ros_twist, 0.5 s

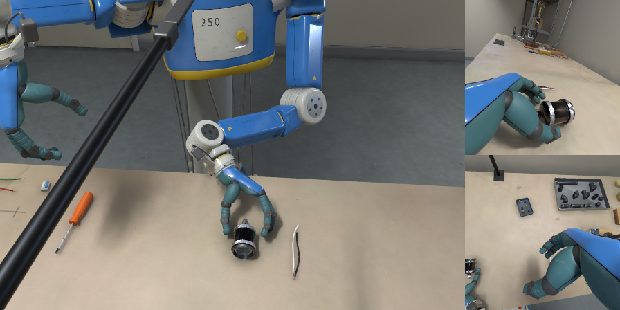R 506 -366 308, -10 62 -78, 46 -66 -59, 66, tips 15 7 125, 21 87 125, 4 87 125. L 583 -78 29, 79 -28 -54, -34 -94 0, 63, tips 15 -8 124, 21 -86 125, 4 -87 125. Base. Camera 1058 -235 742, -69 19 -70, 27 96 0

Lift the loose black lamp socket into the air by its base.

right_twist: {linear: {x: 0.000, y: 0.000, z: 0.000}, angular: {x: 0.00, y: 0.00, z: 0.00}}
right_gripper: {position: 0.066}
right_thumb: {thumb_x: 0.000, thumb_y: 0.000, thumb_z: 0.000}
right_index: {index_x: 0.000, index_y: 0.000, index_z: 0.000}
right_middle: {middle_x: 0.000, middle_y: 0.000, middle_z: 0.000}
left_twist: {linear: {x: 0.001, y: 0.000, z: -0.001}, angular: {x: 0.00, y: 0.00, z: 0.00}}
left_gripper: {position: 0.053}
left_thumb: {thumb_x: 0.000, thumb_y: -0.012, thumb_z: 0.000}
left_index: {index_x: 0.000, index_y: 0.010, index_z: 0.000}
left_middle: {middle_x: 0.000, middle_y: 0.010, middle_z: 0.000}
cmd_vel: {linear: {x: 0.000, y: 0.000}, angular: {z: 0.000}}
